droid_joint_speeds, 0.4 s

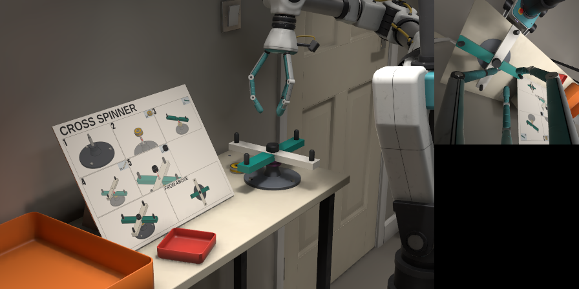R joints 108 56 -83 110 -70 91 145, 458 -130 993, -3 25 -97, -3 97 25, 48, tips 0 -31 199, 26 16 200, -27 15 200. Torso joints 247. Base. Camera -398 1278 1476, 56 -76 -33, -81 -59 -1

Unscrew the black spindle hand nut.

[0.01, -0.15, -0.08, 0.02, -0.17, 0.11, 0.11, 0.72, 0.000, 0.000, 0.000, 0.000, 0.000, 0.000, 0.000, 0.000, 0.000, 0.000, 0.000, 0.000, 0.000]
